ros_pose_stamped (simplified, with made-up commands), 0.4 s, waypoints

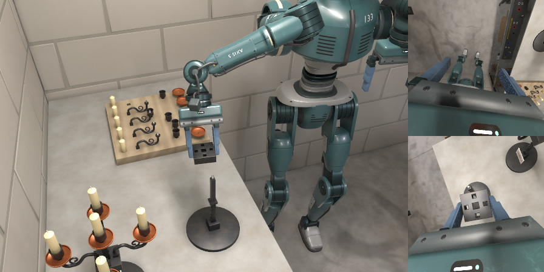R 475 -501 1125, 50 3 -87, 5 -100 0, 58. L 417 -4 1257, 0 0 -100, 0 -100 0, 110. Base. Camera 1214 -563 1780, -77 7 -63, 10 99 -2
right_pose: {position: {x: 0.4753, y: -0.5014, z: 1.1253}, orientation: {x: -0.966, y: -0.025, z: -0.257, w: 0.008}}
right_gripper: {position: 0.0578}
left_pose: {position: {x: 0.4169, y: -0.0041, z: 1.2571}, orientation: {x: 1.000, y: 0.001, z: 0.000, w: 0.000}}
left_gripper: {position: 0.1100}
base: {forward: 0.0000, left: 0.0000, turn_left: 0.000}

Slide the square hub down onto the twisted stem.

right_pose: {position: {x: 0.5257, y: -0.4849, z: 1.1202}, orientation: {x: -0.960, y: -0.099, z: -0.260, w: 0.026}}
right_gripper: {position: 0.0479}
left_pose: {position: {x: 0.4167, y: -0.0037, z: 1.2573}, orientation: {x: 1.000, y: 0.001, z: 0.000, w: 0.000}}
